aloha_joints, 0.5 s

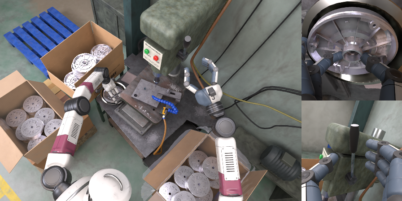R joints 146 20 83 64 15 -18 -9, 770 69 776, 43 87 22, 78 -48 40, 50, tips 0 -34 145, 23 34 146, 0 33 147, -23 33 147. L joints 113 40 33 29 -20 -64 -135, 719 536 77, 12 -21 -97, 26 95 -18, 29, tips 0 25 144, 23 -81 144, 0 -22 146, -23 -81 144. Torso joints 84. Camera 287 -79 1403, 38 26 -89, 66 -75 6
[1.967, 0.700, 0.576, 0.504, -0.357, -1.121, -2.353, 0.23, 0.000, 0.025, 0.144, 0.023, -0.081, 0.144, 0.000, -0.022, 0.146, -0.023, -0.081, 0.144, 2.556, 0.349, 1.440, 1.113, 0.265, -0.313, -0.154, 0.39, 0.000, -0.034, 0.145, 0.023, 0.034, 0.146, 0.000, 0.033, 0.147, -0.023, 0.033, 0.147, 0.084]

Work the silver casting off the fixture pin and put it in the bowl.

[1.963, 0.698, 0.578, 0.489, -0.355, -1.130, -2.356, 0.09, 0.000, 0.024, 0.144, 0.023, -0.081, 0.145, 0.000, -0.021, 0.146, -0.023, -0.081, 0.144, 2.556, 0.349, 1.440, 1.114, 0.265, -0.312, -0.154, 0.39, 0.000, -0.034, 0.145, 0.023, 0.033, 0.146, 0.000, 0.033, 0.147, -0.023, 0.033, 0.147, 0.084]
